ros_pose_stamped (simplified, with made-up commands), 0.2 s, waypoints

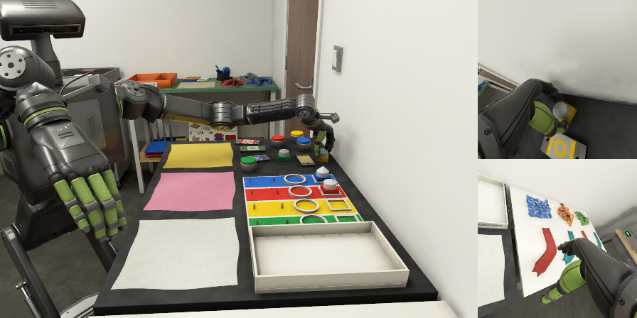R 528 -171 230, 0 0 -100, 100 0 0, 96, tips 15 -12 123, 21 106 124, 4 106 125, -13 107 122, -28 104 102. L 464 721 35, 0 7 -100, -8 -99 -7, 49, tips 15 -15 124, 24 -79 125, 6 -79 125, -10 -40 66, -21 -39 60. Base. Camera 978 -369 494, -60 70 -38, 77 64 -2
right_pose: {position: {x: 0.5277, y: -0.1715, z: 0.2300}, orientation: {x: -0.707, y: -0.707, z: 0.001, w: 0.001}}
right_gripper: {position: 0.0960}
right_thumb: {thumb_x: 0.0149, thumb_y: -0.0120, thumb_z: 0.1231}
right_index: {index_x: 0.0211, index_y: 0.1056, index_z: 0.1242}
right_middle: {middle_x: 0.0039, middle_y: 0.1063, middle_z: 0.1253}
right_ring: {ring_x: -0.0125, ring_y: 0.1067, ring_z: 0.1216}
right_little: {little_x: -0.0281, little_y: 0.1043, little_z: 0.1022}
left_pose: {position: {x: 0.4644, y: 0.7213, z: 0.0351}, orientation: {x: -0.999, y: 0.038, z: 0.003, w: 0.033}}
left_gripper: {position: 0.0492}
left_thumb: {thumb_x: 0.0148, thumb_y: -0.0146, thumb_z: 0.1241}
left_index: {index_x: 0.0240, index_y: -0.0787, index_z: 0.1254}
left_middle: {middle_x: 0.0065, middle_y: -0.0790, middle_z: 0.1254}
left_ring: {ring_x: -0.0098, ring_y: -0.0403, ring_z: 0.0660}
left_little: {little_x: -0.0209, little_y: -0.0394, little_z: 0.0595}
base: {forward: 0.0000, left: 0.0000, turn_left: 0.000}

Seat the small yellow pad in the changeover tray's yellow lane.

right_pose: {position: {x: 0.5274, y: -0.1715, z: 0.2302}, orientation: {x: -0.707, y: -0.707, z: 0.000, w: 0.000}}
left_pose: {position: {x: 0.4646, y: 0.7208, z: 0.0327}, orientation: {x: -0.999, y: 0.039, z: 0.003, w: 0.033}}
left_gripper: {position: 0.0498}
left_thumb: {thumb_x: 0.0149, thumb_y: -0.0144, thumb_z: 0.1241}
left_index: {index_x: 0.0240, index_y: -0.0785, index_z: 0.1254}
left_middle: {middle_x: 0.0065, middle_y: -0.0783, middle_z: 0.1254}
left_ring: {ring_x: -0.0098, ring_y: -0.0404, ring_z: 0.0661}
left_little: {little_x: -0.0214, little_y: -0.0395, little_z: 0.0589}
base: {forward: -0.0001, left: -0.0001, turn_left: 0.000}
